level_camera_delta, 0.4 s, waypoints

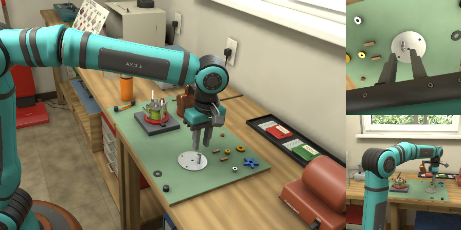R 114 531 718, -1 100 0, -88 -1 -48, 26. Camera 621, 3 52 85, 100 -6 0

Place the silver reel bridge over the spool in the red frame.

R501554499500500499500
